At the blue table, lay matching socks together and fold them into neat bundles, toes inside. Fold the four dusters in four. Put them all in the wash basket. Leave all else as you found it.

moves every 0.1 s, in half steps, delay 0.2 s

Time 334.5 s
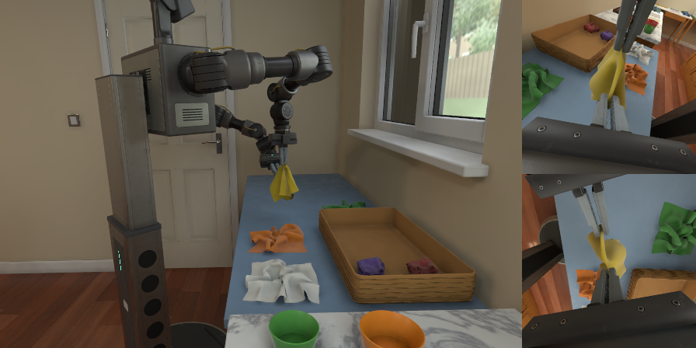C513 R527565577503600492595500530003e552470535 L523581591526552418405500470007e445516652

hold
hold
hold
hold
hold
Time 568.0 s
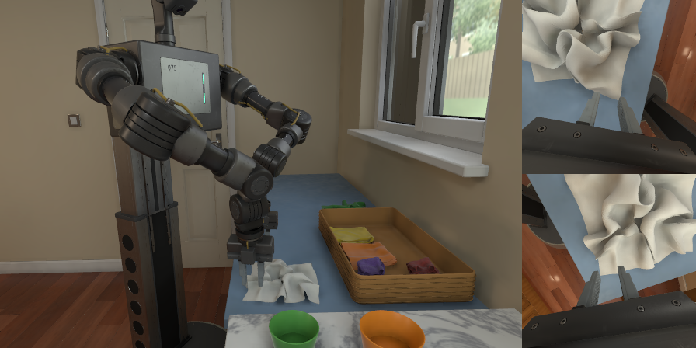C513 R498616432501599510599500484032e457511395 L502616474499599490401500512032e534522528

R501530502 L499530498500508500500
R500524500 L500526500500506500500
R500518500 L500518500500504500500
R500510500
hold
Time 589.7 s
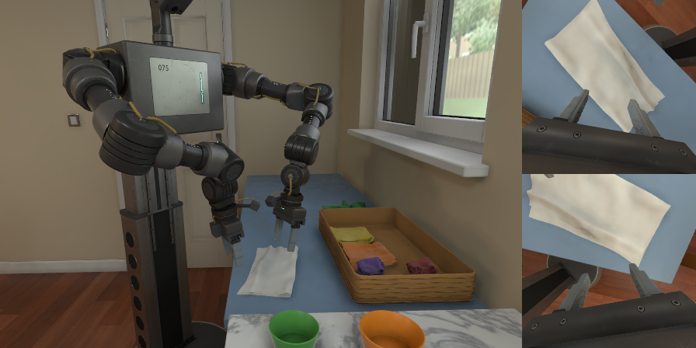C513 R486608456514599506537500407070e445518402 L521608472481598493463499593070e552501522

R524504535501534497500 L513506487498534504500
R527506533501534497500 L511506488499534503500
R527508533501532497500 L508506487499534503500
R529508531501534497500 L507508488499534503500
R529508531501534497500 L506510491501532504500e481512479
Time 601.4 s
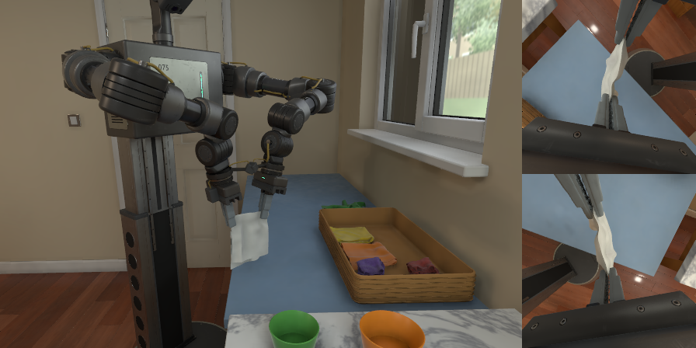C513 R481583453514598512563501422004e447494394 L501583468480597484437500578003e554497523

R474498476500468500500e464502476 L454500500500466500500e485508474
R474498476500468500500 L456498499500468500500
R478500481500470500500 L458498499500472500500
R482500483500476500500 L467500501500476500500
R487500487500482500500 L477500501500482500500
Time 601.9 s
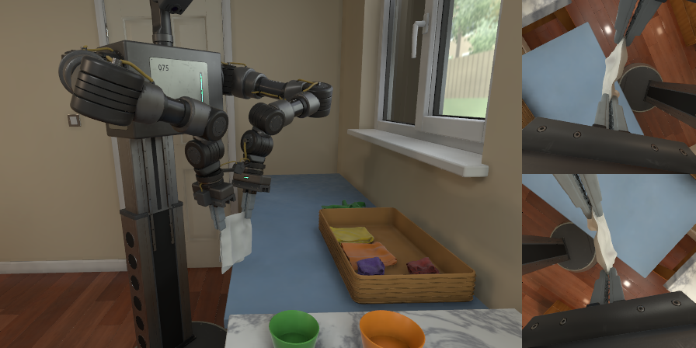C513 R475583448510598515581500441004e438494389 L490583468484597479420500559003e549500516

R493500493500488500500 L484500501500488500500
R496500498 L493500500500492500500
hold
hold
hold
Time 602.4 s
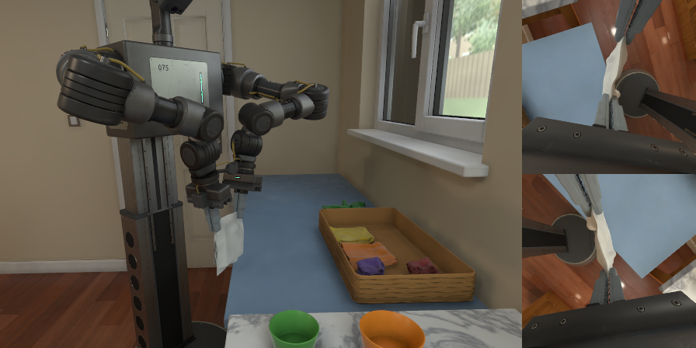C513 R473583446509598516586500449004e436494387 L486583468487597477414500551003e547501513

hold
L498500501
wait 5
B500500501
B504500508
B511500520
R504500499500498500500 L504500499 B519501535
L509502499 B527501548
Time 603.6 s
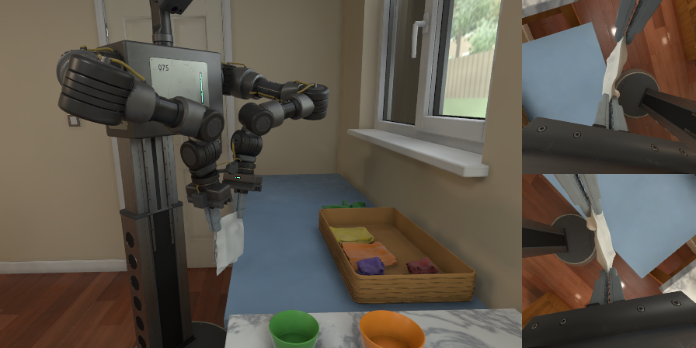C513 R475582446509598516587500450004e441494386 L487583469487597477413500549003e549501515

B533502557
L505502502 B537502566
B539502571
B540503572
R499498503 B540503574
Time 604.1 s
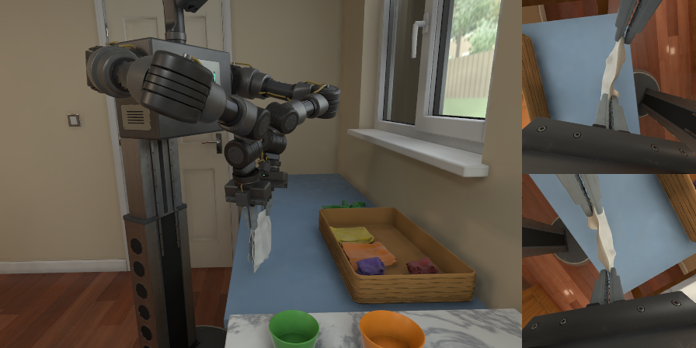C513 R509583451505598518596500472004e487494385 L516583477492597475404500528003e563501535

B537502567
B534502560
B528502551
R494498499 B522501540
B514501524
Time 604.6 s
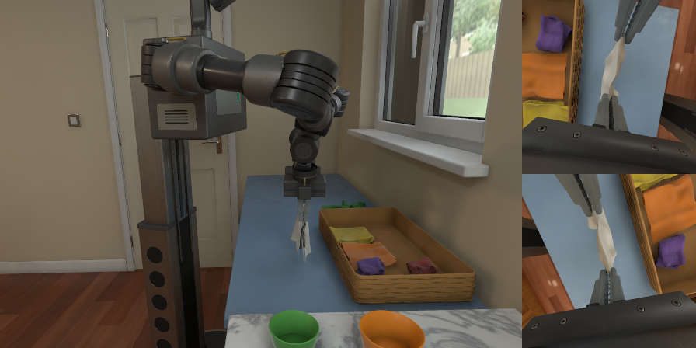C513 R539583464500598518600501495004e536494396 L540583490498597474400500506003e573501560

B505500510
R494498496 L494498496
hold
hold
hold
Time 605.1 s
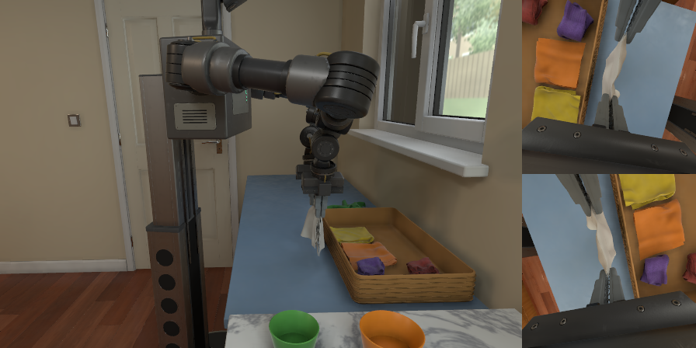C513 R545582468500598518600500500004e544494399 L545583495500597474400500500003e575501564

hold
hold
hold
hold
hold
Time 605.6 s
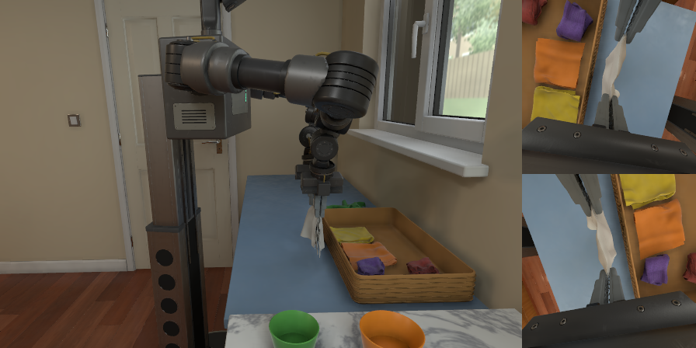C513 R546583469500598518600500501004e544494399 L546583495500596474400500500003e575501564

hold
hold
R500500500 L500500500
hold
hold
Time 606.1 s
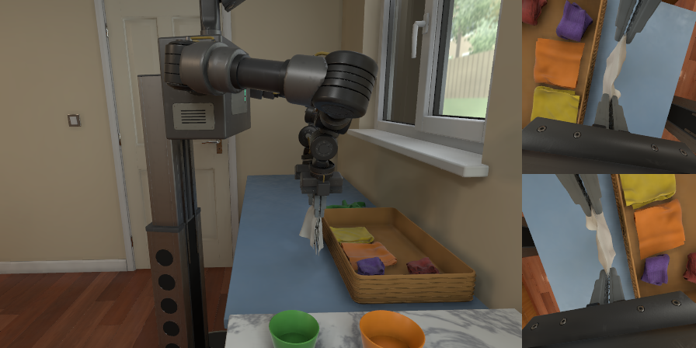C513 R546583469500598518600500501004e544494399 L546583495500597474400500500003e575501564

hold
hold
L500500500
hold
hold
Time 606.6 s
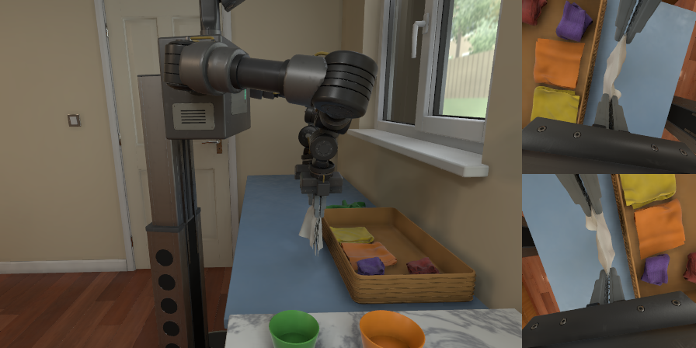C513 R546583469500598518600500501004e544494399 L546583495500597474400500500003e575501564

hold
hold
hold
hold
hold
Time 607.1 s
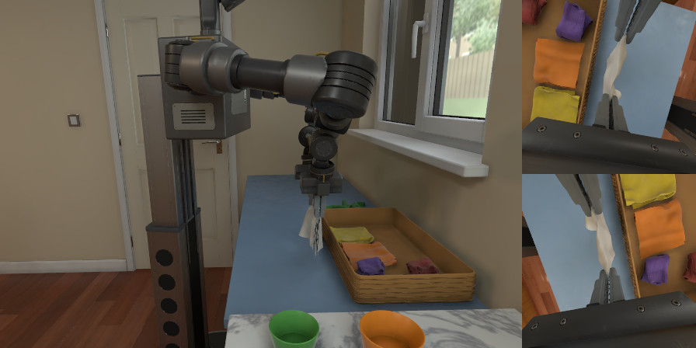C513 R546583469500598518600500501004e544494399 L545583495500597474400500500003e575501564

R502508502 L502508502
R504520504 L506518504
R510530505 L512528505
R516536505 L518534507
R526538504 L526538506498498500500
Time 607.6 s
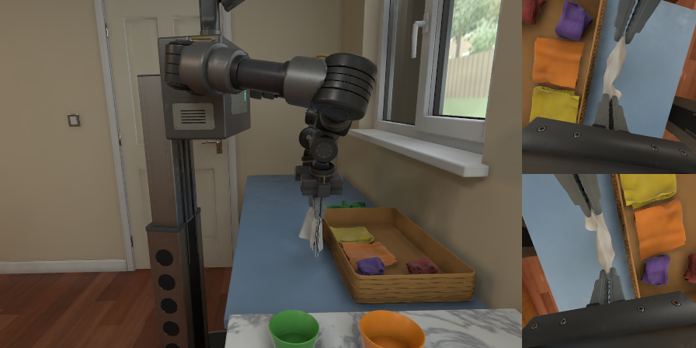C513 R546585469500598518600500501004e544497400 L546585495500597474400500500003e574503566

R534538502 L534536502
R542530501 L542530501
R546524501 L548524501
R550518501 L550518499
R550514499 L550516499
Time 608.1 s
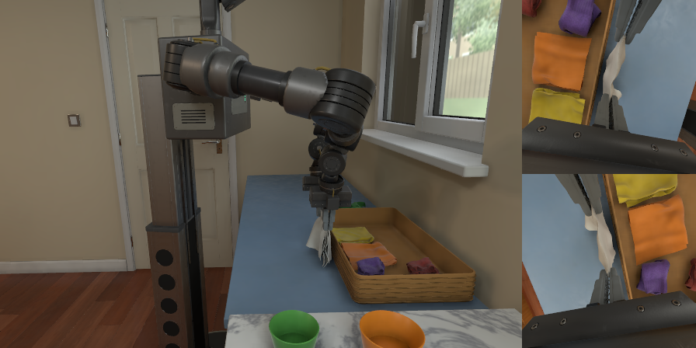C513 R555594470499598518600501501004e544502403 L555594496500596473400500499003e573509570

R552512499500500500500 L550512501500500502500
R552512501500500502500 L550512503500500504500
R550510501500500504500e516494533 L550510501500500504500e504490498
R552510501500500506500 L552510501500500504500
R552510501498500506500 L552510501498500504500
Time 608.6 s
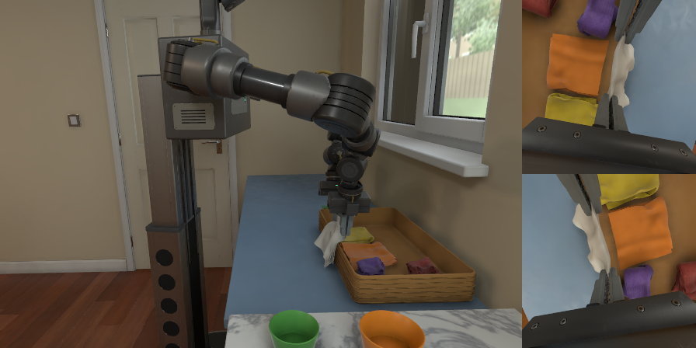C513 R568598470498598518600502501004e547502409 L568598496498596473400497499003e573508571

R550512501498500506500 L550512499498498506500
R548516501498500508500 L548516501500498508500
R546522499500500508500 L546520499500500508500
R542528499 L544528499500500506500
R540532500 L540532500
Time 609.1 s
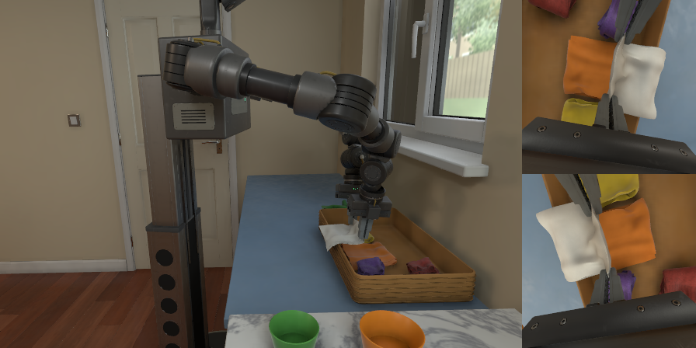C513 R581602470491598518600509501004e551503421 L581602496492596473400491499003e573509567

R538536502 L538536500500500498500
R536538500 L536538502
R530534500 L530536502
R526530500500500496500 L526530500500498496500
R520522501 L518522499
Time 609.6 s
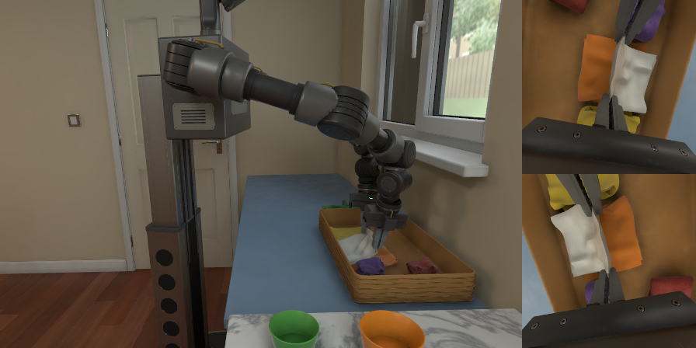C513 R592612470490598518599510501004e551510436 L592612496491596473400490500003e570513560

R512514499 L512514499
R506508500
R502502502500500498500
R500500500
hold
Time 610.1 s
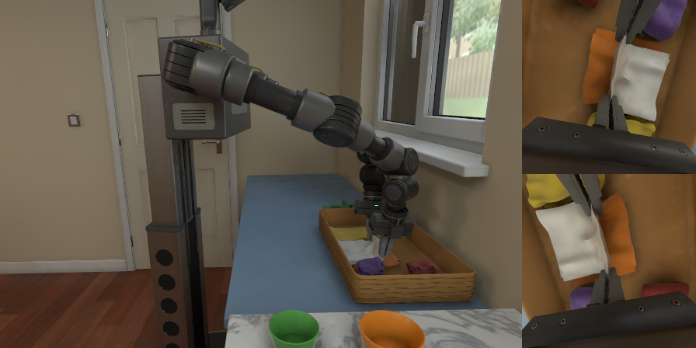C513 R595615470492598518600508501004e551513442 L595615496492596473400492499003e569515557

L500500500
hold
R502500500500500498540 L504500500500502498540
R508500500500500496540 L508500500500502496540
R514500501500500492540 L516500499502500492540
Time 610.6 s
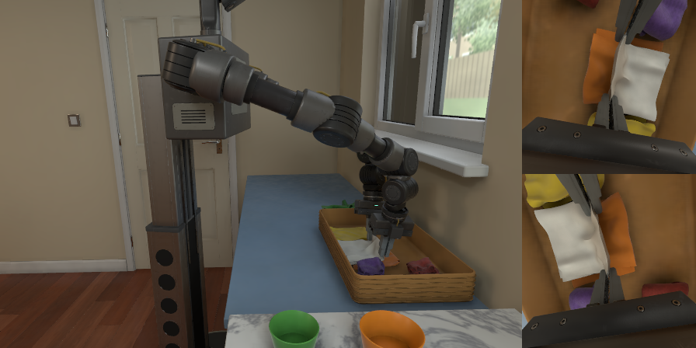C513 R595615470492598518600508501004e551513441 L595615496492596473400492499003e569515557

R522500501499500490540 L522500501501500490540
R526500500499500488534 L526500500501500488531
R526500498499500486500 L526500500499500486500
R520500499499500488500 L522498499499500488500
R516498499500502492500 L516500501500500492500
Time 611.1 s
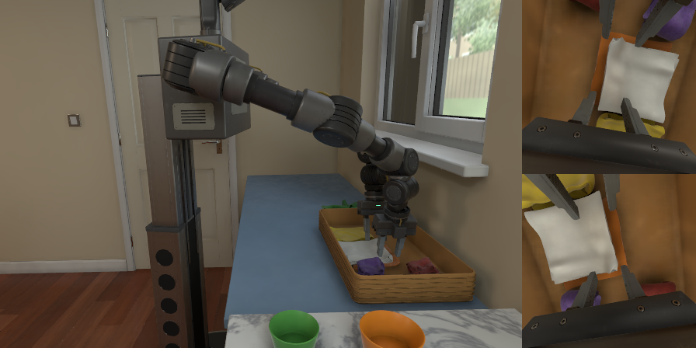C513 R601615470501598518600499501055e551513440 L601615496501596473400501500055e569515557

R510498501 L510500499500500494500
R506500500500500498500 L504500500
hold
hold
L500500500
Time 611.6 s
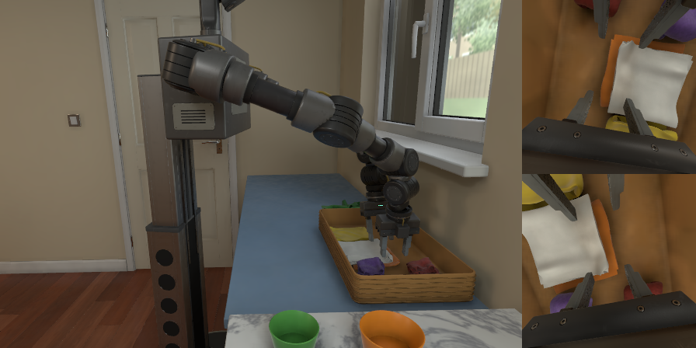C513 R603615470505598517600495500055e550513439 L603615496506596473400506500055e569515557

hold
R498496500 L500498500
R498482502502500498500 L498482500
R498464500 L498464500500500498500e515470517
R496446500500500496500 L494444502502500496500
R488434501 L488434507
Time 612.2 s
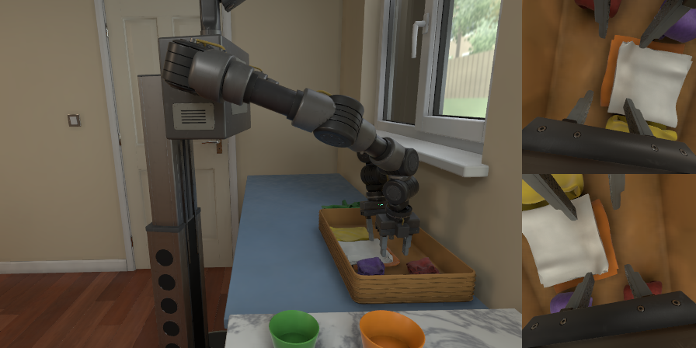C513 R603612470506598518600494500055e551510435 L603612496506596473400507500055e570512559

R480430501498500498500e509446453 L483430515502500498500
R476434503498500500500 L477434519504500500500
R480450503498500500500 L479448517
R486464503 L485466513502500502500
R492482500498500502500 L492484506502500502500
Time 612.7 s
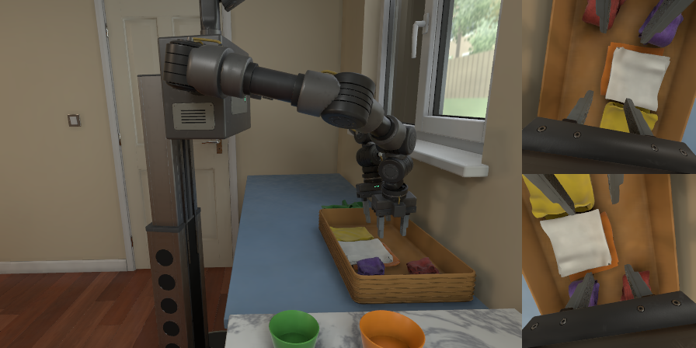C513 R599597470508598516600492500055e552498423 L599596499508597475400509500055e575501568

L496494500
hold
hold
R498500502 L500500502
B500500506
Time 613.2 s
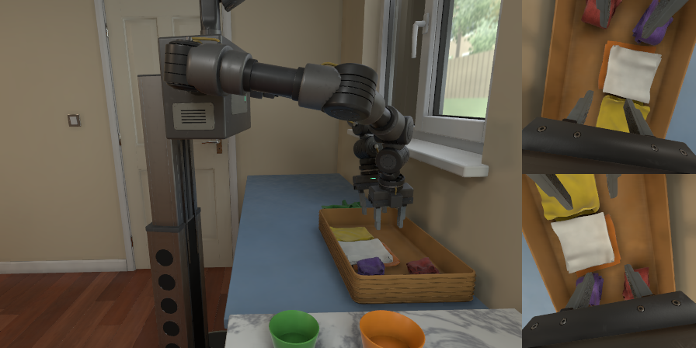C513 R598593470508599515600492500055e553497423 L598593500508597476400508500055e575500569

B500500518
L500500502 B500500533
R502500506 L500500506 B500500546
B500500557
L500500506 B500500566
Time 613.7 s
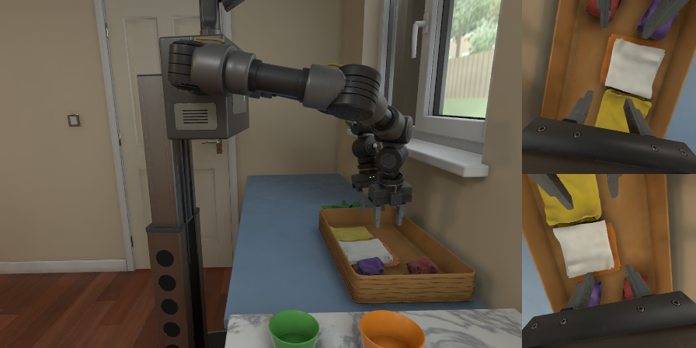C513 R600593480506598516599492507055e560497432 L598593510509597477401508493055e570500580

R498498502 B500500572
L498500500500498500500 B500500575
B500500575
B500500575
B500500571
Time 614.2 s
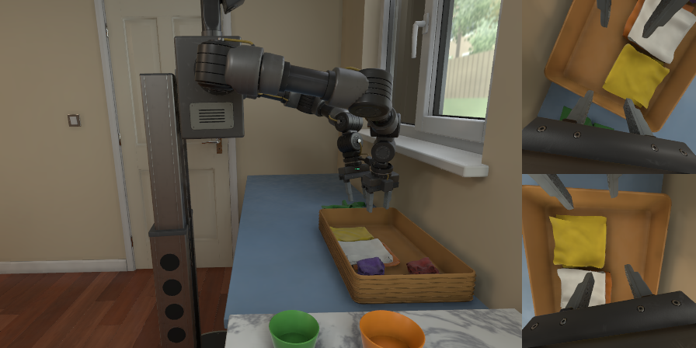C513 R604593519502599517594492532055e577497462 L594593547515597480406508468055e548500608

B500500564
B500500554
B500500543
B500500531
R502500497 L502498497 B500500517
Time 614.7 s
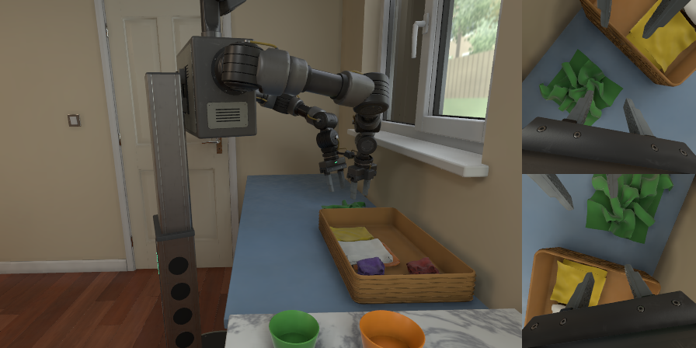C513 R597593556498599517583493555055e585497491 L581593581519597484417508445055e524500626

R502500497
R503500495 L502500497500502500500
R500500496
hold
hold
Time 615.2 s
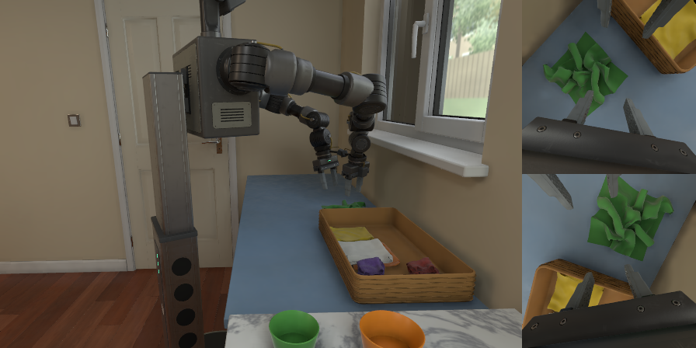C513 R596593559497599517582492557055e586497494 L579593584520597485418508443055e521500628

hold
R496502502500504500477 L500502507502506501477
R494506506499508502500 L501504514502512501500
R489508510497510501500 L501508522503518502500
R486508515497514501500 L501510529502522504500
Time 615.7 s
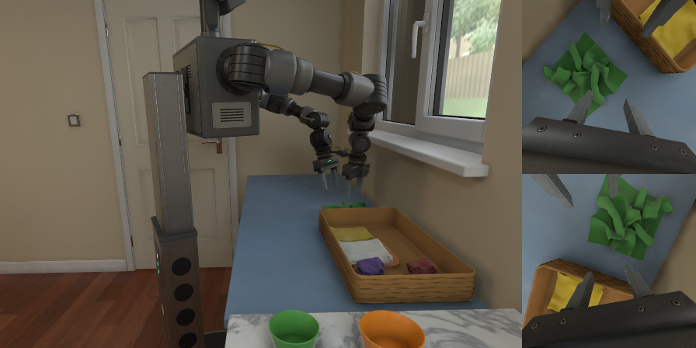C513 R595594560497599517583493555038e586497495 L579594585518597485416508447052e521500628

R483510516497516501500 L502510532502526504500
R482514515496518502500 L503512534505528503500
R482514515496518502500 L503512534505528503500
R483512516499518502500 L502512536505528503500
R482512517499518502500 L502512536505528503500
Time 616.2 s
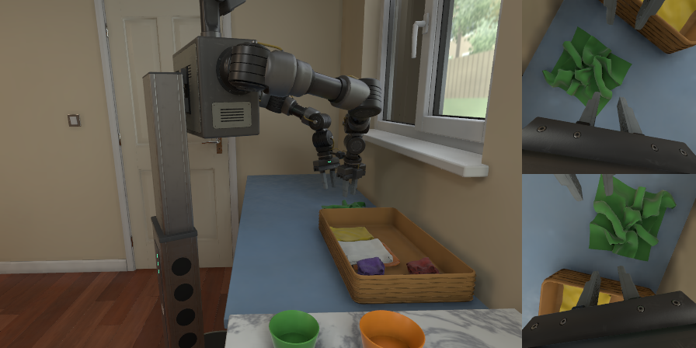C513 R592596563498599514590495544032e583501500 L579597593512598484406506466032e522498626

R482512517496518502500 L502512536504528505500
R482512517496516502500 L502512536504528505500
R482512517497518501500 L500512538507528504500
R482514515497518501500 L502514536507528504500
R482512515497518501500 L503512534505528503500
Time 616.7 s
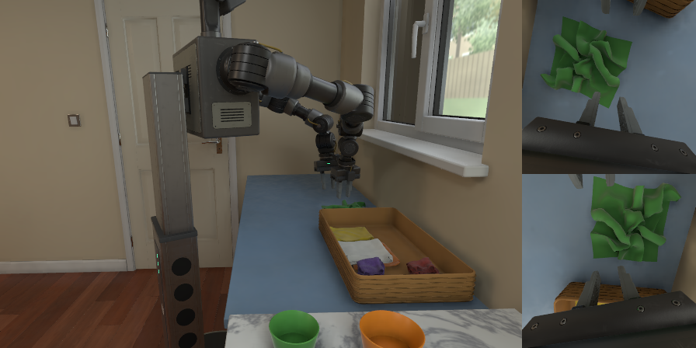C513 R587600568498599512596498529032e579504506 L580600602505599486400504491032e525498622

R486510512497514501500 L502510532503524502500
R487508513499512502500 L502508527503520502500
R491506511499510502500 L500506519503516502500
R494504506499506502500 L500504512503510502500
R497502501 L500502507502504501500
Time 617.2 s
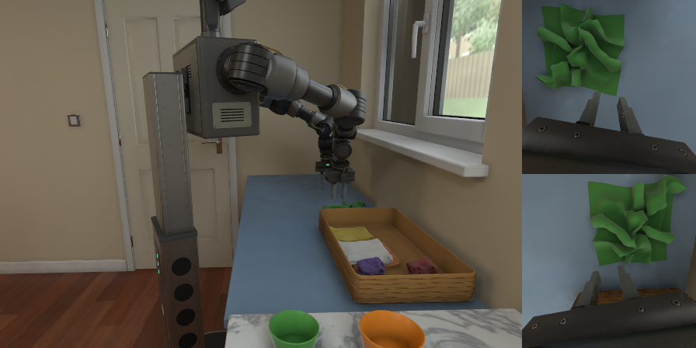C513 R583603571499599510599499516032e575507510 L581603610500599489401501513032e527500616

hold
hold
hold
R500504500 L498504499
R500518500e499514502 L498518499e498524499
R500534500e499530502 L501534498e499540497
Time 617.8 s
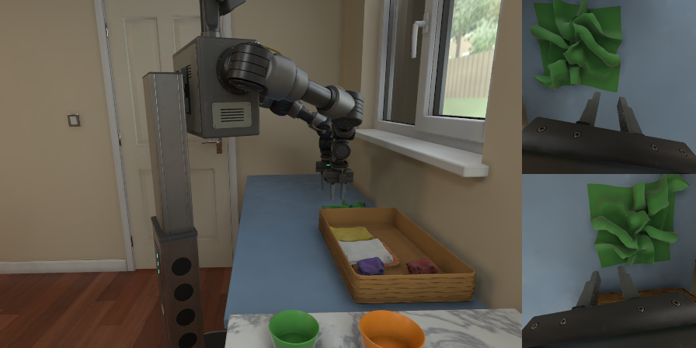C513 R583603572499599510599500514032e574508511 L581603612499600490401500516032e528501615

R500540500e502540501 L500542500e500544500
R502534501e503536499 L502534501e501534503
R500522500e501524498 L502520501e501522503
L500506500
hold
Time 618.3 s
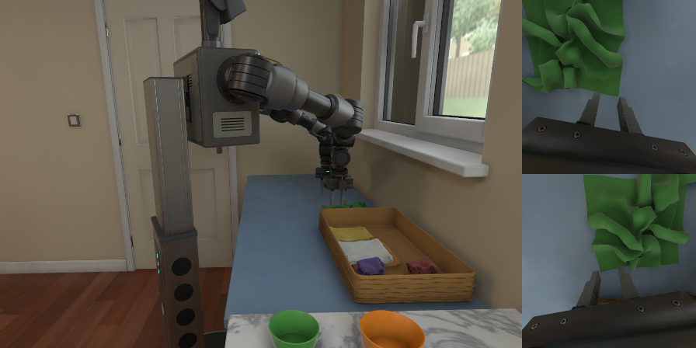C513 R583612572498599510599500514032e574516511 L581612612498600490401500516032e527510615

hold
hold
L500502500
R502508501 L500508500
R500518500 L501518498
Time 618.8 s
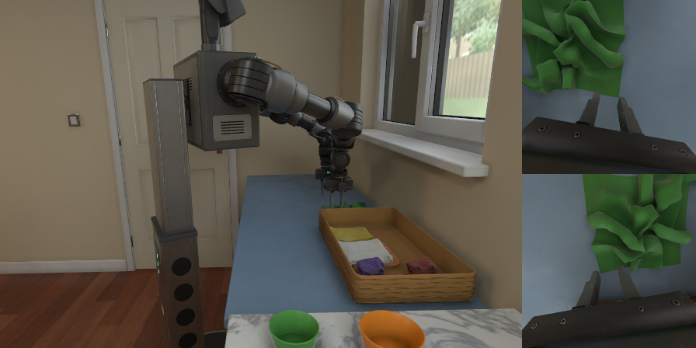C513 R583612572499599510599500514032e574516511 L581612612499600490401500516032e527510615

R499528502 L501528498500498500500
R501534503500502500500 L503534499500496500500
R501538503 L500538500500496500500
R502536501 L502536501500496500500
R501528503 L502530501
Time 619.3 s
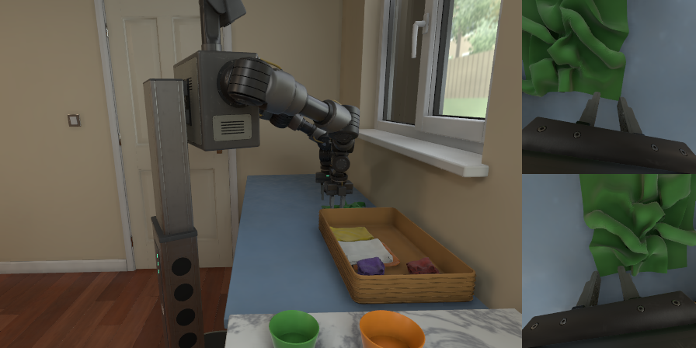C513 R583618572498599510599500513032e571521514 L581618611499599490401500514032e528517609

R500518500 L501520498
R500508500 L501510498
R500504500
hold
hold
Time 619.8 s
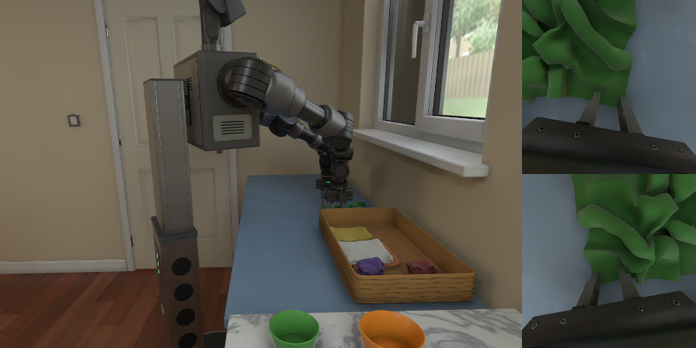C513 R583624573498599510599500513032e568524515 L581624611499599490401500513032e527523603

hold
R500502500 L500502500
L500504500
R500504500 L500506500
L500508500
R500506500
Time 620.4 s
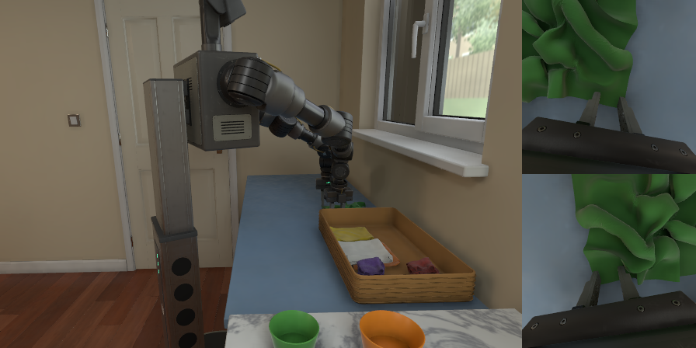C513 R583624573499599510599500513032e568524516 L581624611499599490401500513032e527524602

hold
hold
R500506500500500500490 L500506500500500500490
R500506500500500500490 L500506500500500500490
R500506500500500500490 L500506500500500500490
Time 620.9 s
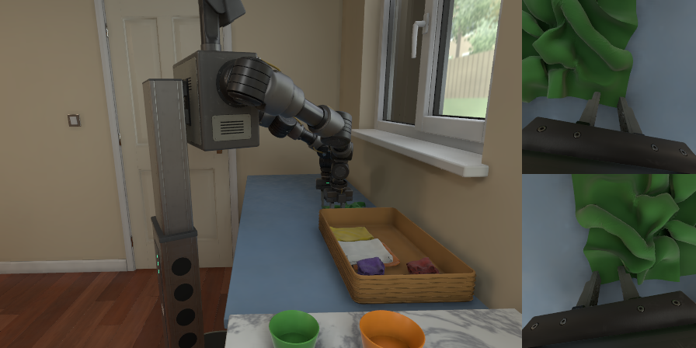C513 R583624573499599510599500513032e567524516 L581624611499600490401500513032e527524602

R500506500500500500490
R500506500500500500490 L497508501499500502490
R500504500500500500491 L497506501499500502490
R500506500500500500494 L498506499500498500494
L500508500500498500494
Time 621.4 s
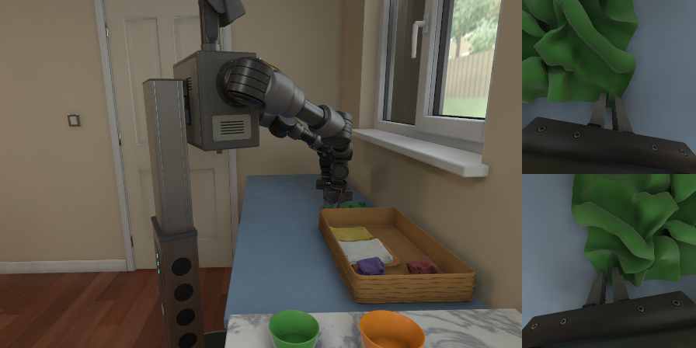C513 R583624573499599510599500513006e568524516 L581624611499600490401500513012e527524601

R500506500500500500495 L499508502500500500494
L497506501
L498506499499500502495
hold
hold
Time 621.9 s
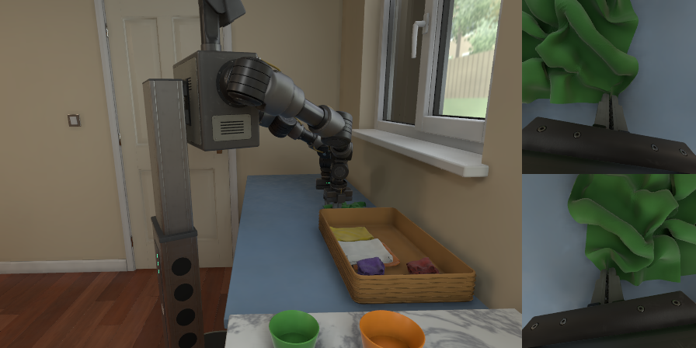C513 R583624573499599510599499513002e568524515 L581624611499600490401500513002e527524602

L498508499
hold
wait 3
R501490498499502502500 L498492503500496500500
R500472496499504502500 L496474507500492500500
R500450493500508500500 L494450513497488501500
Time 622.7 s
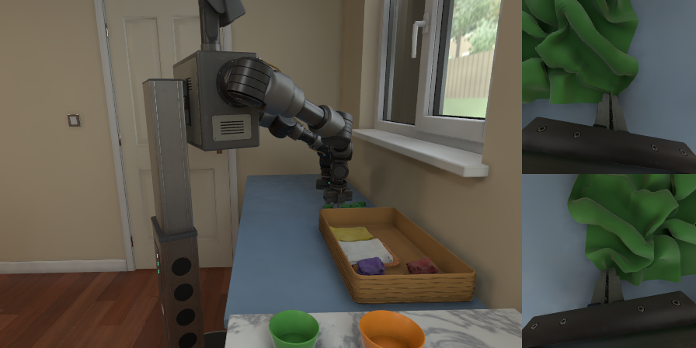C513 R583622572499600510599500512002e568523515 L581623612499600491401500511002e527523602

R495434490500508500500 L494432513497486501500
R491422488499510502500 L492420514500484500500
R488416488499510502500 L487414513500484500500
R484418488 L479416515499486502500
R479420488499500502500 L470420515499490502500
